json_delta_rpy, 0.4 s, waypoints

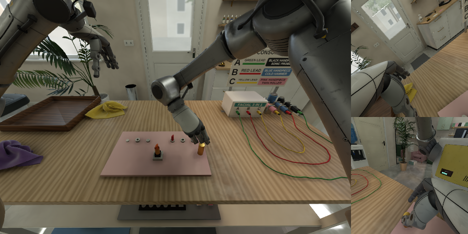R 475 -84 119, 17 -47 -87, -93 -37 2, 24, tips 14 23 135, 16 79 136, 7 47 80, -11 43 72. L 607 294 331, 0 0 -100, -100 0 0, 104, tips 9 10 133, 25 -112 135, 7 -113 135, -11 -113 131. Camera 143 7 449, 81 4 -59, 5 -100 0

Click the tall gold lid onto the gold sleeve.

{"right": {"position": {"x": 1.2, "y": -1.1, "z": 8.1}, "rotation": {"roll": 5.5, "pitch": 2.2, "yaw": 0.1}, "thumb": {"thumb_x": 0.4, "thumb_y": 0.0, "thumb_z": 0.1}, "index": {"index_x": -0.2, "index_y": -0.1, "index_z": 0.0}, "middle": {"middle_x": 0.0, "middle_y": 0.2, "middle_z": 0.2}, "ring": {"ring_x": 0.0, "ring_y": 0.0, "ring_z": -0.3}}, "left": {"position": {"x": 0.4, "y": 0.5, "z": -0.4}, "rotation": {"roll": 0.1, "pitch": 0.0, "yaw": 0.0}}}
